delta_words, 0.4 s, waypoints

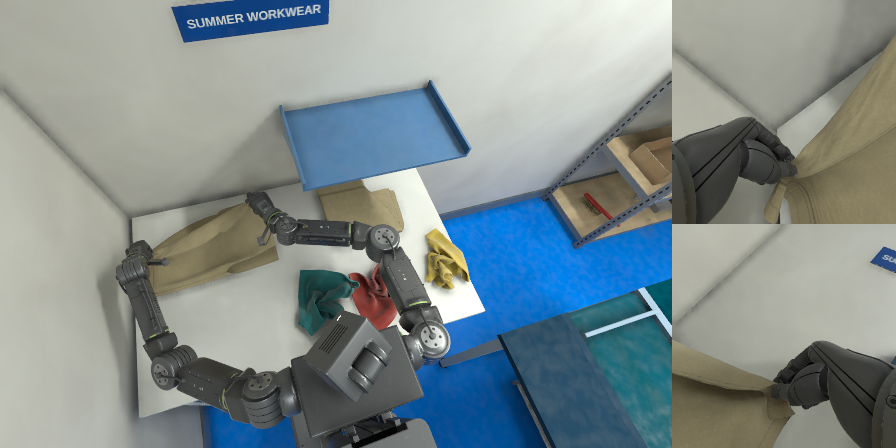R -233 1022 611, -46 73 51, -49 -68 54, 0, tips 13 35 105, 18 47 107, 5 47 106, -11 39 102, -23 39 92. L -571 1131 461, -8 98 16, 45 17 -88, 0, tips 13 -33 105, 18 -45 106, 4 -44 106, -11 -39 103, -24 -40 92. Base. Camera 1214, 5 88 47, 100 -6 0

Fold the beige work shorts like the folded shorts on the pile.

R right 55 away 10 cw 5t507545466i497471484m499484491r500501501l500500500 L right 45 down 1 away 39 cw 5t507454467i497527485m500515491r500501499l500500500 B514501538
